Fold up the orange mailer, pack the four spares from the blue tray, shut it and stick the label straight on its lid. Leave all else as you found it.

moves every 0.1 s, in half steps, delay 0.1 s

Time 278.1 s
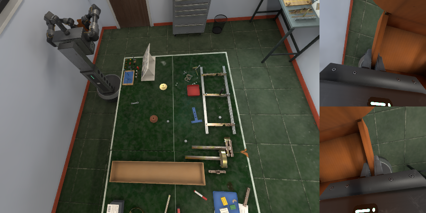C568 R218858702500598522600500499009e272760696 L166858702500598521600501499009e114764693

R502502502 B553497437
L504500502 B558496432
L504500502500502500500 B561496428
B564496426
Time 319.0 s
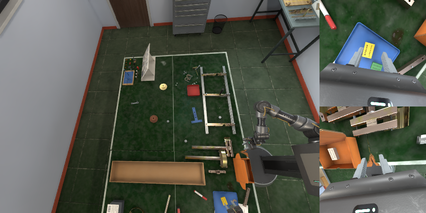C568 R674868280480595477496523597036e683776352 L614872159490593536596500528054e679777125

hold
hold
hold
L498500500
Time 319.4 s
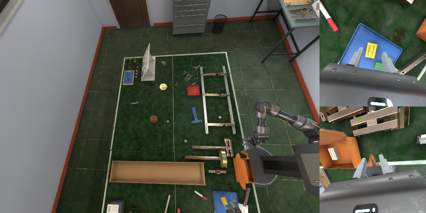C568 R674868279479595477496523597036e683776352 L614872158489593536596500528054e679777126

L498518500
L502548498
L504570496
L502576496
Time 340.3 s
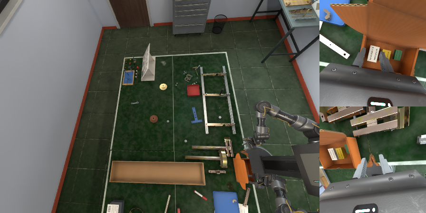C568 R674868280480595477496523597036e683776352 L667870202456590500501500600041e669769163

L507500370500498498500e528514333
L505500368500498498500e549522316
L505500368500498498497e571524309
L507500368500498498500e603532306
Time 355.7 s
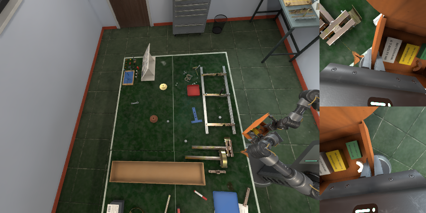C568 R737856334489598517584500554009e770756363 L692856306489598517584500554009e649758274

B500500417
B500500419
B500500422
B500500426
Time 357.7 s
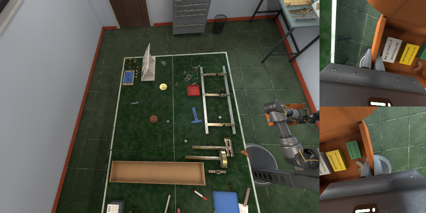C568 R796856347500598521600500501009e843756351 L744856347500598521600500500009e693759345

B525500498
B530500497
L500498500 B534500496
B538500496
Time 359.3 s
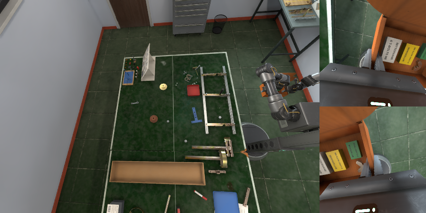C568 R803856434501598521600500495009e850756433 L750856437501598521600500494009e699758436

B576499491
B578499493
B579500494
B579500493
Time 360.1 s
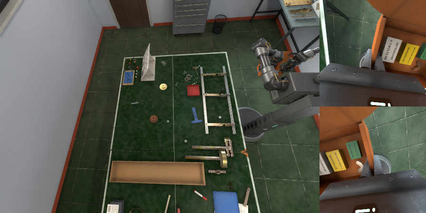C568 R811856498502598521600500490009e858756494 L759856504502598521599500490009e708759504

B577500493
B574500493
B573499492
B572499492
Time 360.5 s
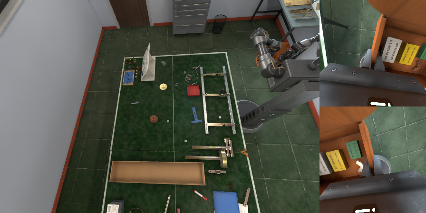C568 R815856525503598521599500489009e863756524 L763856531502598521599500488009e713759537

B569499494
B566500495
B564500495
B560500494
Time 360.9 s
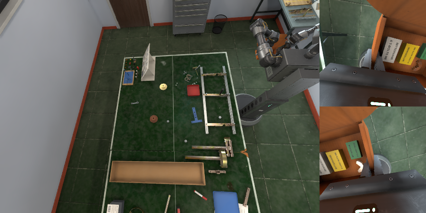C568 R820856553503598520599500487009e867756550 L768856560503598521599500486009e718759566

B557499493
B554500494
B550500496
B546500497
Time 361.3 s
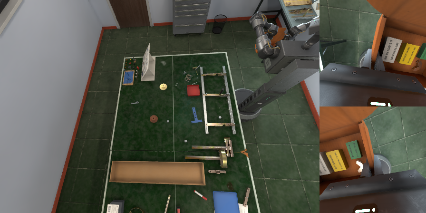C568 R825856575503598520599500485009e872756572 L773856583503598521599500485009e722758589

B542500495
B537500496
B533500496
B529500497
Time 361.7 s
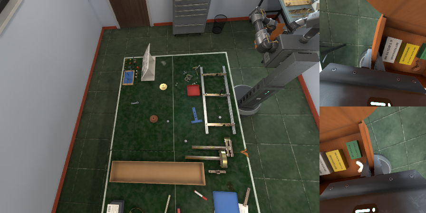C568 R828856590503598520599500484009e875756587 L776856599503598520599500484009e726759606

B525500498
B519500498
B514500498
B509500499
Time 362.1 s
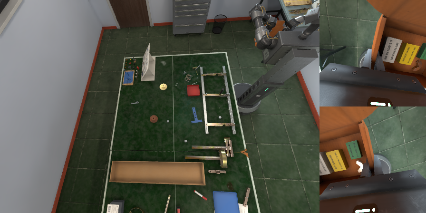C568 R830856599504598520599500484009e877756595 L778856608503598520599500483009e728759615

B505500500
B503500501
B504500503
B508500506
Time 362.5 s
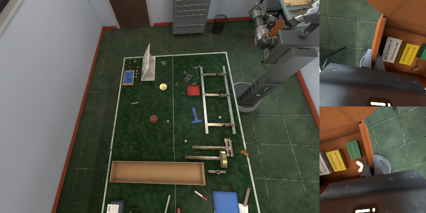C568 R830856600504598521599500484009e877756597 L778856609503598521599500483009e728759617

B512500510
B516500513
B520500515
B524500518
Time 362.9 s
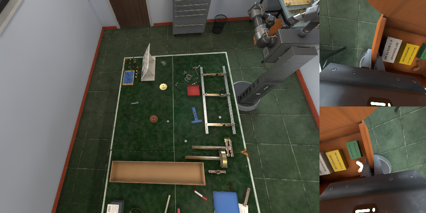C568 R827856609503598521599500488009e874756606 L774856616503598521599500487009e725759621

B527500521
B531501524
L498498500 B535501527
B539501529
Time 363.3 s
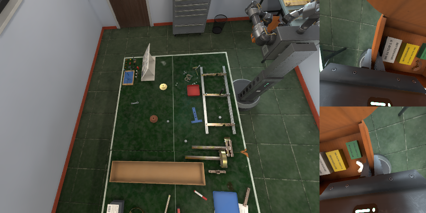C568 R821856622501598521600500494009e868756623 L768856625501598521600500493009e718758628

R498500502 B541501530
B545501533
B548501536
B552502539
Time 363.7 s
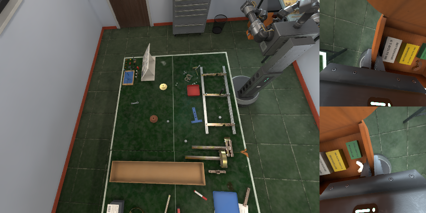C568 R809856645499598521600500504009e858756648 L757856643499598521600500504009e708758639

B555502542
B558502543
B559502544
R500498500 B562503547
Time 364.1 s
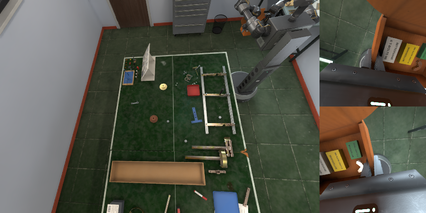C568 R792856670496598520599500517009e841756678 L740856661496598520599500517009e693758650

B565503549
B568503550
L498500500 B569503550
B571504553
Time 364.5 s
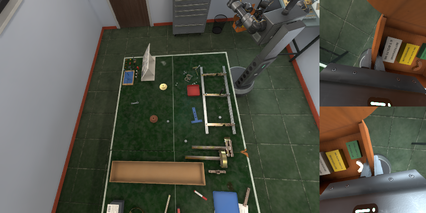C568 R772856692494598520595500530009e816756710 L722856677494598520596500529009e673758662

B572504554
B574504554
B575504554
B577504557
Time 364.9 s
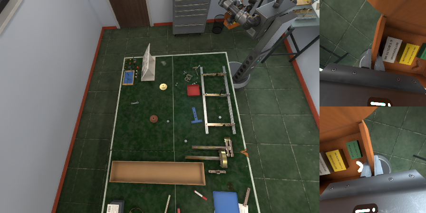C568 R739856719490598518588500547009e783756742 L692856695490598518589500546009e651759670

B578505557
B579505558
R498498498 B579505558
B578505556
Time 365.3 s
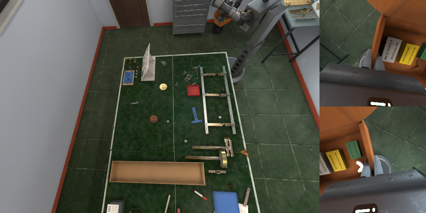C568 R708856737488598517580500560009e743756769 L665856706487598517581500559009e625759676

B579505557
R502496498502500500500 B581505558
B580505557
B578505557
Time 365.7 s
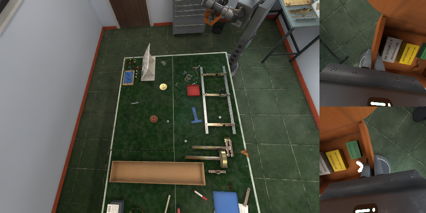C568 R665856753485598514567500574009e699756788 L629856714485598514568500574009e599759677

B578505557
B578505556
B576504555
L500498498500500500500 B575504554
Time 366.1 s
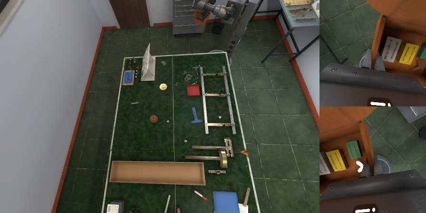C568 R630856759483598512555499583009e653756800 L601856715483598512556500583009e573759673

B573504553
B573504553
B570504549
R502498498 B569503549
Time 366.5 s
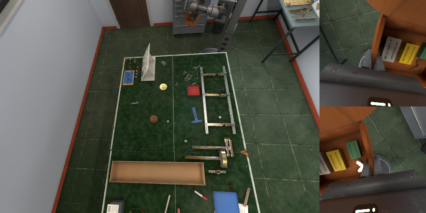C568 R588856759481598509539500592009e608756804 L567856711481598508540500592009e550759665

B566503546
B564503545
B562503544
B559502541
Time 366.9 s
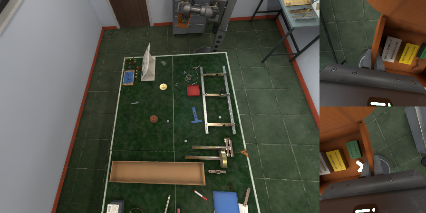C568 R559856755480598506528500596009e569756801 L544856705480598506529500596009e530759656

B557502539
B554502538
B551502537
B548501534
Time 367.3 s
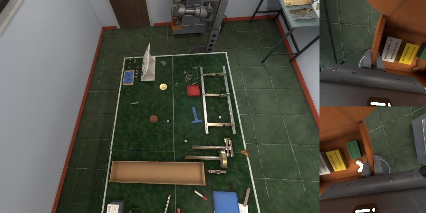C568 R532856748480598504517500599009e536756795 L523856696480598504517500599009e515759646

L502496500 B545501531
B541501529
B537501527
B534501524
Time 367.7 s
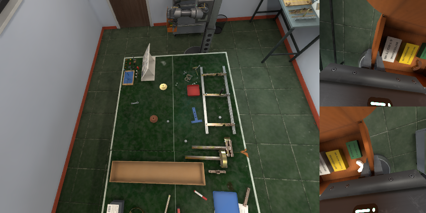C568 R510856740479598502507499600009e511756788 L506856687479598501507500600009e504758637

B531501521
B527500518
R502498502 L502498502 B523500515
B519500514
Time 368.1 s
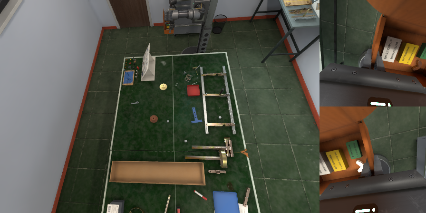C568 R498856734479598501502499600009e496756782 L497856682479598501502500600009e497759632

B515500513
B512500510
B508500507
hold
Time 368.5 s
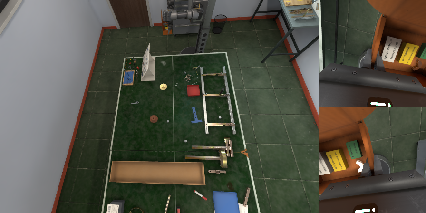C568 R493856732479598501499499600009e489756779 L493856679479598500500500600009e494759629

hold
hold
hold
hold
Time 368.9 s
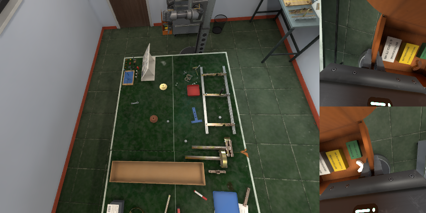C568 R493856732479598500499499600009e489756779 L494856679479598500500500600009e494759629

hold
hold
hold
hold
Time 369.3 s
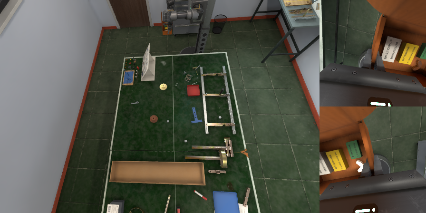C568 R493856732479598500499499600009e489756779 L493856679479598500500500600009e494759629

B502500500
B506500500
B511500499
B517500498
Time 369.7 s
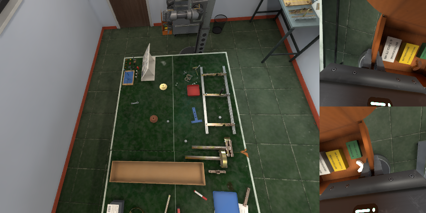C568 R491856732479598500499499600009e486756778 L492856679479598500499500600009e492759628

B523500497
B529500496
B534500495
B539500495
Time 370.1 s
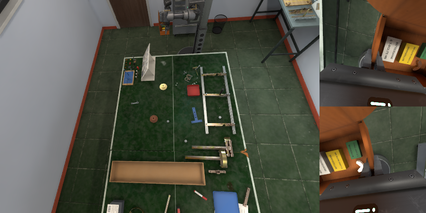C568 R478856732479598501500499600009e475756779 L478856679479598500500500600009e480759628

B544500496
B549500496
B552499496
B556499496
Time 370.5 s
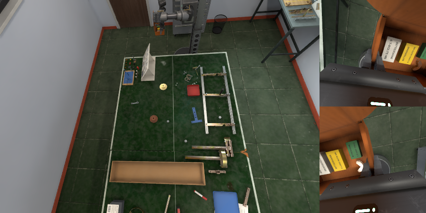C568 R460856733479598501501499600009e456756780 L460856680479598500501500600009e460759629

B561500497
B565500498
B567499496
B569499495
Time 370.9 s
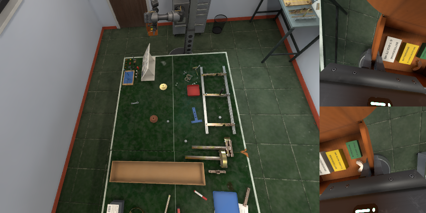C568 R430856734479598501502499600009e431756781 L429856681479598501503500600009e432759630

B572499496
B574500497
B576500496
B577500496
